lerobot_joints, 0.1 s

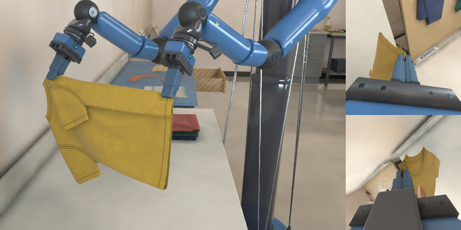R joints 20 43 79 5 -87 73, 738 -434 374, 58 -12 -81, -82 -2 -58, 5. L joints -27 47 72 -16 -88 -65, 730 -49 376, 57 2 -82, 82 2 57, 4. Torso joints 790. Base. Camera 1481 371 605, -83 -45 -31, -48 88 2
{"right_j1.pos": 19.9, "right_j2.pos": 43.3, "right_j3.pos": 79.2, "right_j4.pos": 4.6, "right_j5.pos": -86.8, "right_j6.pos": 72.7, "right_grip.pos": 6, "left_j1.pos": -27.3, "left_j2.pos": 47.3, "left_j3.pos": 72.0, "left_j4.pos": -16.4, "left_j5.pos": -88.0, "left_j6.pos": -65.4, "left_grip.pos": 4, "t1.pos": 790.4, "forward.pos": 0.0, "left.pos": 0.0, "turn_left.pos": 0.0}

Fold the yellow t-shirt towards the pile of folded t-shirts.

{"right_j1.pos": 19.4, "right_j2.pos": 43.6, "right_j3.pos": 78.7, "right_j4.pos": 3.3, "right_j5.pos": -86.5, "right_j6.pos": 74.5, "right_grip.pos": 0, "left_j1.pos": -26.5, "left_j2.pos": 48.8, "left_j3.pos": 69.0, "left_j4.pos": -15.3, "left_j5.pos": -85.7, "left_j6.pos": -66.9, "left_grip.pos": 2, "t1.pos": 790.5, "forward.pos": 0.0, "left.pos": -0.2, "turn_left.pos": 0.0}
